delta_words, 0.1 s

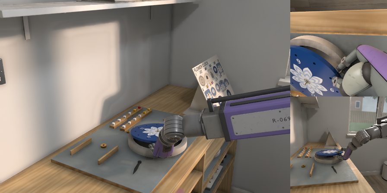R 62 562 1032, -31 18 93, 10 98 -15, 3, tips 15 41 120, 22 61 122, 4 59 124, -12 57 117, -28 55 107. Base. Camera 650, 0 34 94, 100 -1 0

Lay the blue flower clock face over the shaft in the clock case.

R down 5 tipnear 5 cw 2 close 3t504533479i498476490m501477487r500500500l500500500
